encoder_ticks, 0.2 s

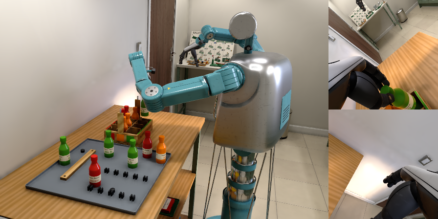R joints 127 57 -101 115 80 -77 60, 493 -244 323, 0 0 -100, 100 0 0, 96, tips 15 -12 123, 21 106 124, 4 106 125. L joints 71 38 -46 92 86 -85 -25, 519 165 217, -2 1 -100, -36 93 2, 16, tips 15 -31 124, 21 -62 125, 4 -63 125. Torso joints 344. Base. Camera -379 1369 664, 51 -79 -33, -83 -55 4
3488,2696,899,3358,2958,1173,2726,96,15,-12,123,21,106,124,4,106,125,2854,2483,1522,3091,3025,1086,1768,16,15,-31,124,21,-62,125,4,-63,125,344,0,0,2048

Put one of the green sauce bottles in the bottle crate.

3488,2697,899,3358,2957,1173,2726,96,15,-12,123,21,106,124,4,106,125,2845,2485,1522,3094,3021,1094,1766,1,16,-49,119,20,-52,122,5,-54,122,344,0,0,2048
